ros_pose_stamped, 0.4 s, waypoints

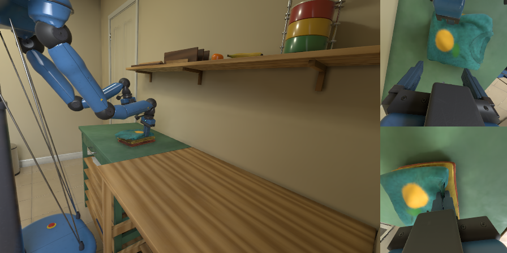R 598 -117 64, 2 21 -98, 9 -97 -21, 7. L 567 17 182, 19 -13 -97, -98 -9 -17, 93. Base. Camera -145 -1106 397, 76 61 -21, 64 -76 8
right_pose: {position: {x: 0.5983, y: -0.1166, z: 0.0643}, orientation: {x: -0.993, y: -0.045, z: -0.014, w: 0.105}}
right_gripper: {position: 0.0069}
left_pose: {position: {x: 0.5672, y: 0.0167, z: 0.1817}, orientation: {x: -0.731, y: 0.673, z: -0.112, w: 0.016}}
left_gripper: {position: 0.0926}
base: {forward: 0.0000, left: 0.0000, turn_left: 0.000}

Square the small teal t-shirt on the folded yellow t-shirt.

right_pose: {position: {x: 0.5985, y: -0.1169, z: 0.0659}, orientation: {x: -0.993, y: -0.045, z: -0.013, w: 0.105}}
right_gripper: {position: 0.0055}
left_pose: {position: {x: 0.5680, y: 0.0168, z: 0.1813}, orientation: {x: -0.731, y: 0.673, z: -0.111, w: 0.016}}
